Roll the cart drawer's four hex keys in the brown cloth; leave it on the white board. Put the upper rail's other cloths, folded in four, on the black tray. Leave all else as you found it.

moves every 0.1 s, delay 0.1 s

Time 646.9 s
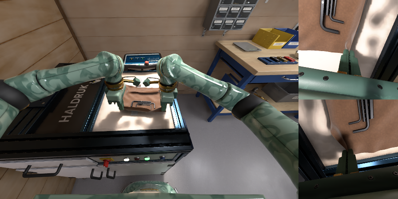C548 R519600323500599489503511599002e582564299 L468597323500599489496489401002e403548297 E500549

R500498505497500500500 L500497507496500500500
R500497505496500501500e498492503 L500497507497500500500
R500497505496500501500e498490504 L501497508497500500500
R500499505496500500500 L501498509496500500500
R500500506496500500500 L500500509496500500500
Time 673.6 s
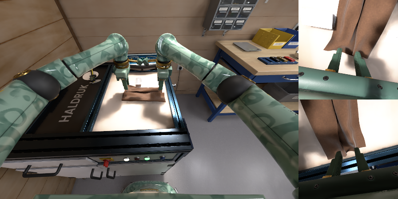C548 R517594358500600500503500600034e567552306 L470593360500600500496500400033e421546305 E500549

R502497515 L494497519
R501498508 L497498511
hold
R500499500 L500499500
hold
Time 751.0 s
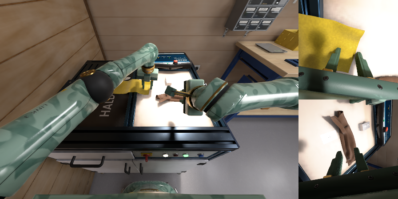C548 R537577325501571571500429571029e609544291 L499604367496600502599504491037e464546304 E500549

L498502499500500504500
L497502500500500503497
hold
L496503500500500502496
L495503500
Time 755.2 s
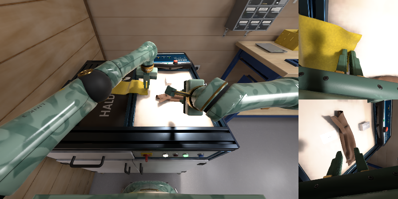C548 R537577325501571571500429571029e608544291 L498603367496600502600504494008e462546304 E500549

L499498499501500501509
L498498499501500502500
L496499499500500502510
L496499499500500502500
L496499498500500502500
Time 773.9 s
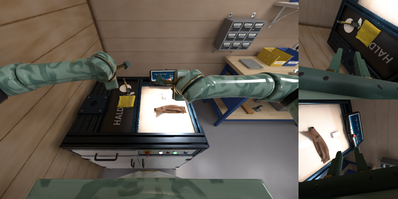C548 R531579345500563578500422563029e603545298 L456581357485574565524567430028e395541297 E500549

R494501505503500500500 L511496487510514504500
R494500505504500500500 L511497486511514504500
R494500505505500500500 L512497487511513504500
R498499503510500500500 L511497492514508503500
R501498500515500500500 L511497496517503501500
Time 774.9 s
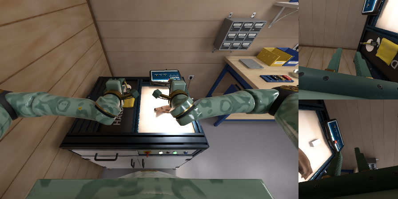C548 R529578348500524597500403524032e600555298 L469578348501525597499597475031e395555294 E500549

R502498497518500500500 L511498497519500500500e514515504
R503497497518500500500 L511498497518500500500
R502497496518500500500 L511497496518500500500
R501497495518500500500 L507497494518500500500
R500497494517500500500e493509500 L502497493517500500500
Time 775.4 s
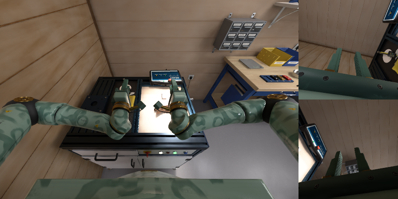C548 R530577346500490600500400490032e599562296 L474577346501491600499600509031e403565296 E500549

R499497494516500500500 L500497493516500500500
R499497494516500500500 L501497493516500500500
R499498493516500500500 L501498493516500500500
R500498492516500500500 L501498493516500500500e507507500
R500498492516500500500 L500498492516500500500
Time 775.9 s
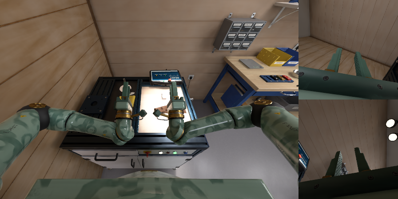C548 R529576342500460592500408460032e596568295 L475576343501461592500592539031e406571295 E500549

R499497492516500500500 L500497492516500500500
R499497492516500500500 L501498492516500500500
R500498492516500500503 L501498491516501500503
R500498492516501501500e491509499 L500498491516500500500
R499498491516501501500e490510499 L500498491516500500500
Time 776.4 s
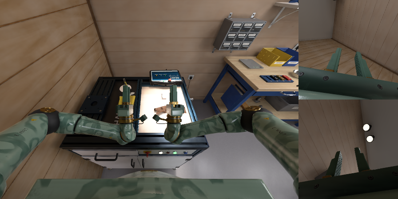C548 R529575338500434575500425434032e592575294 L475575338501434575500575566034e410576294 E500549

R499498491516500500500e493512496 L501498491516500500500
R500499492515500499503e495513493 L501499491515500500500
R500499494509500500503 L501500494509500500500
R500500497503500500500 L501500498503500500500
hold
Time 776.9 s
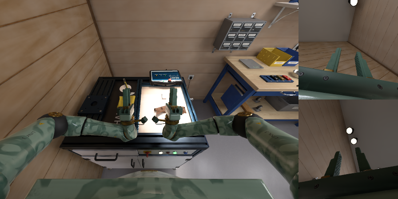C548 R528575334500418557500443418035e589580292 L476575334501418558500558582034e414581292 E500549

hold
hold
R500499500
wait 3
B497499503
B486496511
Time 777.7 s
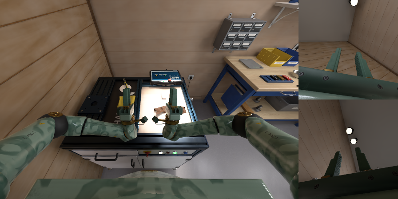C548 R528574334500418557500443418035e589580292 L476575334501418558500558582034e415581292 E500549

B472493522
B460489532
B451486538
B448485541
B449485541
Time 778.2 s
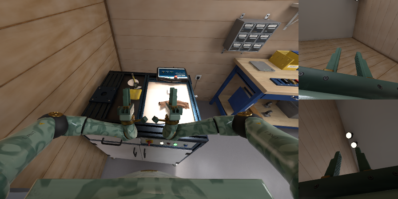C548 R529574334500418557500443418035e589580294 L476575335501418558500558582034e415581297 E500549

L500500501 B454487537
B464490528
B478494518
B491498508
B497501506
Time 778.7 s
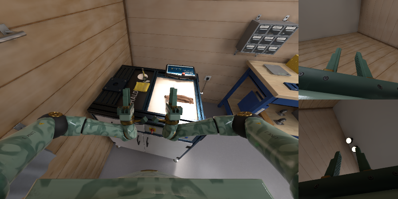C548 R528574334500418557500443418035e588581293 L476574335501418557500557582034e414581294 E500549

B497504511
B495507519
B493509527
B491511534
B489513541
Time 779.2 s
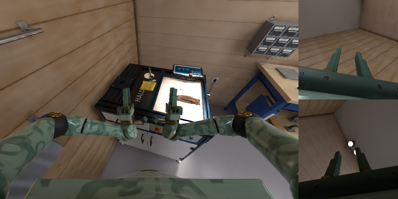C548 R528574334500418557500443418035e590580291 L476575334501418558500558582034e416581294 E500549

B487515547
B485517554
B483519560
B481521564
B480522568
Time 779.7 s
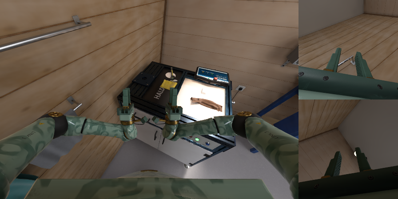C548 R528575334500418557500443418035e591580290 L476575334501418558500558582034e417581295 E500549

B479522573
B478523576
B477525579
B476525581
B476525582
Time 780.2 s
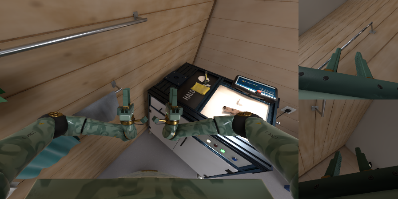C548 R528575334500418557500443418035e588580291 L476575334501418558500558582034e414581292 E500549

B476525582
B476525581
B477525580
B477525579
B477524577
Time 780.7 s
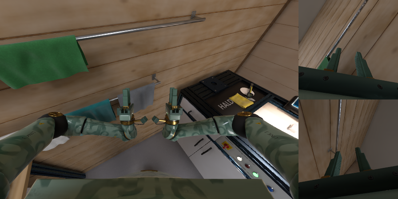C548 R529575334500418557500443418035e592580290 L476575334501418558500558582034e418581296 E500549

B479523574
B480522570
B481520565
B483519560
B484518555
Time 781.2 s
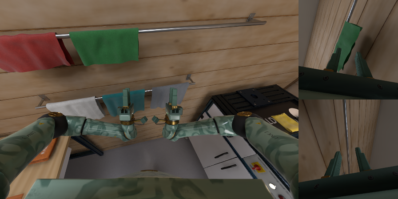C548 R529574334500418557500443418035e592580290 L476575334501418558500558582034e417581295 E500549

B486515549
B488513543
B490512536
B492509528
B494507521
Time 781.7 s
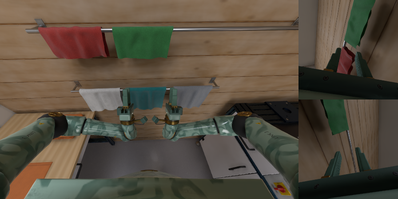C548 R529574334500418557500443418035e590581291 L476575334501418558500558582034e416581294 E500549

B496505514
B499502506
B502500501
B507500500
B514500500
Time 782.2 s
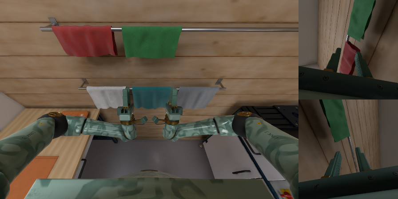C548 R528574334500418557500443418035e589580292 L476575334501418558500558582034e414581292 E500549

B519500500
B522500500
B524500499
B524500499
B522500500
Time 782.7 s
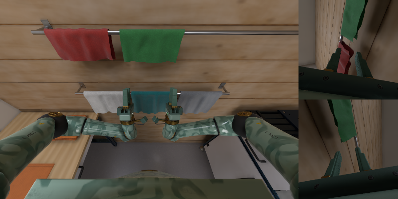C548 R528574334500418557500443418035e589580290 L476575334501418558500558582034e414581291 E500549

B519500500
B514500500
B508500500
hold
hold
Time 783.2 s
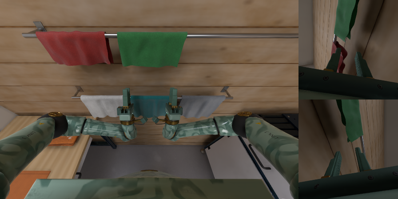C548 R528575334500418557500443418035e589580291 L476575334501418558500558582034e414581292 E500549

hold
hold
hold
hold
hold
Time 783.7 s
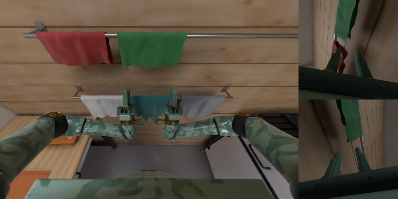C548 R528575334500418557500443418035e589580291 L476575334501418558500558582034e414581292 E500549

R499487505502500500500 L500487505502500500500
R499475512505500500500 L501475511505500500500
R499471515505500500500 L501471514506500500500
R499472515505500500500 L501471514505500500500
R499472513505500500500 L501470513505500500500
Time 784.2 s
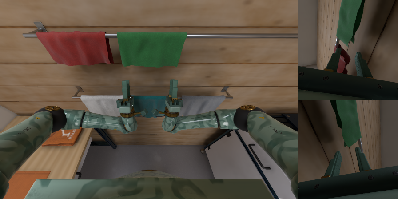C548 R528564339500415552500448415035e589575295 L476564339501415552500552585034e414576295 E500549

R499473512505500500500e498481511 L501472511505500500500e502481511
R499483507 L500483507503500500500
R499495502501500500500
L500499499
hold
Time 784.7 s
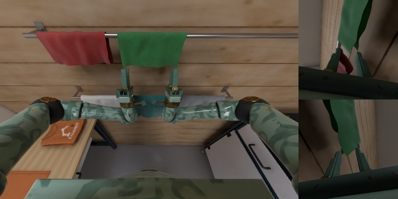C548 R528556344501412547500453412035e588568299 L476555343501412547500547588034e415569299 E500549

R501499500 L500499500
R501495503 L500495502
R500490504 L500491504
R499488504 L500488504
R500487503 L500487503
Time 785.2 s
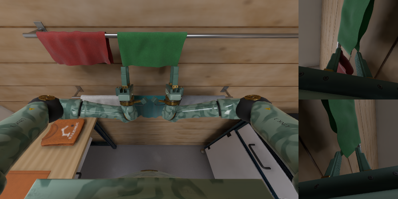C548 R528553345501412547500453412035e588567300 L476553345501412547500547588034e414567300 E500549

R500487503 L500487502
R500488503500500499491 L500489502500500500491
R500494502 L500493503
R500499502500500500492 L500499503500500500492
R500501502 L500501502
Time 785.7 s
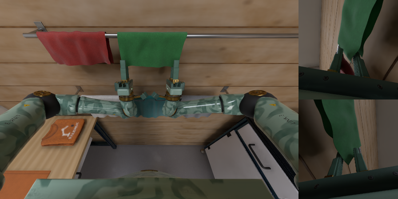C548 R528548347500412547499453412017e589563301 L476547346501412547500547588017e413564301 E500549

R500501502500500500492 L500501502500500500492
R500501501 L500501502
R500502501500500500495 L500502502500500500495
R500502502 L500502502
R500501502 L500501502
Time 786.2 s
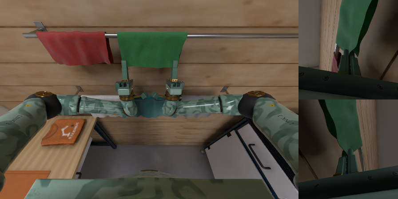C548 R528549348500412547499453412002e589564301 L476548348501412547500547588002e414564301 E500549

hold
hold
hold
hold
hold
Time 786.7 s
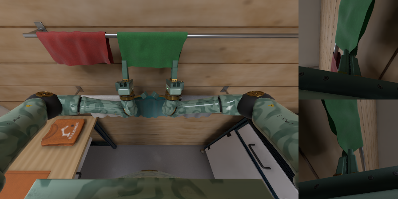C548 R528549348500412547499453412002e588564301 L476549348501412547500547588002e414565301 E500549

hold
R500495492495500500500 L500495492495500500500
R499490485490500500500 L500490485490500500500e489488500
R499487481488500500500 L501487481489500500500e489487500
R500488481488500500500 L501488482489500500500e490490499
R500489482489500500500e510489499 L500489483488500500500e491492498
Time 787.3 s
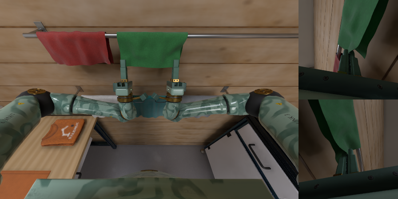C548 R527546343500418558499442418002e593560300 L476545343501418558500558582002e410561301 E500549

R499488484489500500500 L500488484488500499500
R499483487490500500500 L500484487490500499500
R500479490492499500500 L500479491492500500500
R500478493493500500500 L500477494493500500500
R500478494493500501500 L500478494493500500500
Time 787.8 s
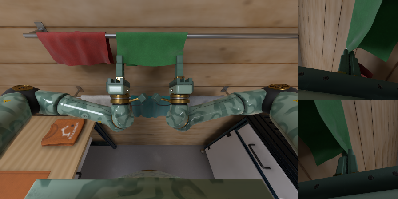C548 R527538336500432573500427432002e597555300 L476537336501432573500573568002e406556301 E500549

R500478494493500501500e502488502 L500478494493500500500e499489502
R500477493493500500500 L500477493493500500500e500490502
R500477492492500500500 L500477493492500499500e501492502
R500477492493500500500 L500477493492500499500e502492503
R500475496493500500500 L500476496493500500500
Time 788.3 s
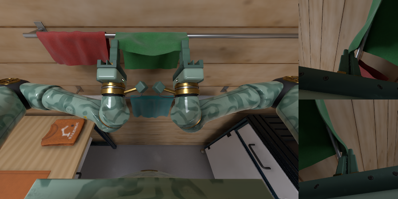C548 R527525332500444583500417444002e598549301 L476525333500444583500583556002e405551301 E500549

R500473499493500500500 L500473499494500500500
R499471501494500500500 L500471501494500500500
R499471501494500500500 L500472501493500500500
R500472500494500500500e495485504 L500472500493500500500e507487504
R500472500494500500500 L500472500494500500500e509485504
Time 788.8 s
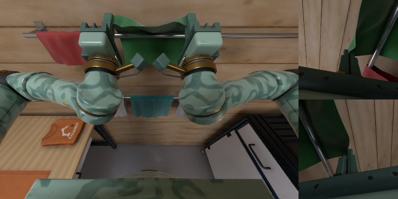C548 R527510332500455589500411455002e596543302 L476510332500455590500590545002e407545303 E500549

R500471500494500500500 L500472501494500500500e508488505
R500472500493500500500 L500472501493500500500e510489506
R500473500493500500500 L500473500493500500500e513489506
R500473499494500500500 L500473499494500500500e515487505
R500475498494500500500 L500474498494500500500e517488505
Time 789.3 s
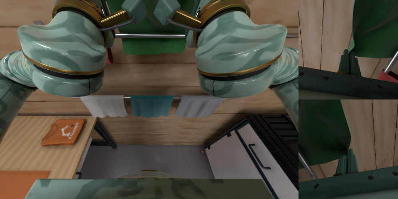C548 R527495333500467595500405467002e592535305 L476495333501468595500595532002e413538306 E500549

R500475498494500500500 L500475498493500500500e519487505
R500474499493500500500 L500475499493500499500
R500474499493500500500 L500475499494500499500
R500475499494500500500 L500474499494500500500
R500476498494500500500e490478499 L500476498494500500500
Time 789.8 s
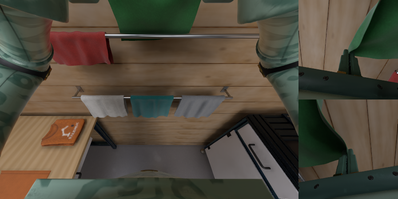C548 R527481332500480598500402480002e583528307 L477481332501480598500598520002e423531309 E500549

R500485498e496482497 L500485498
hold
L500499500500500500500
L499500500
hold
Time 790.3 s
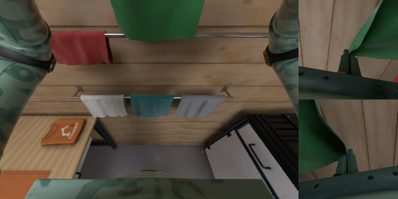C548 R527474332500486599500401486002e581521307 L477474332501486599500599514002e429527310 E500549

hold
hold
hold
hold
B500500499
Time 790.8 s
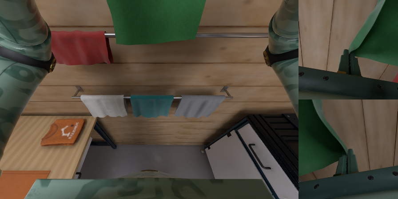C548 R527474332500486599500401486002e581521307 L476474332501486599500599514002e429527310 E500549

B499498493
B498495483
B496491473
B495488464
B494486455
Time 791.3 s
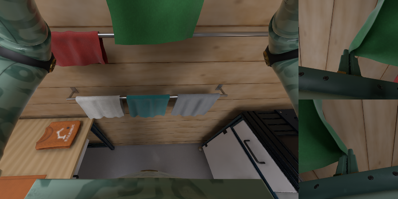C548 R527474332500486599499401486002e582521306 L476474332501486599500599514002e429527309 E500549

B492484447
B491482440
L501499498 B490480434
B489478429
B488477425
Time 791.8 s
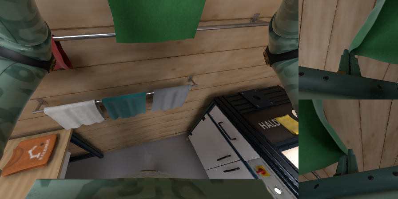C548 R527474332500486599500401486002e581521306 L476474332501486599500599514002e429527309 E500549

B488477423
B488476421
B488476421
B488476423
B488477425
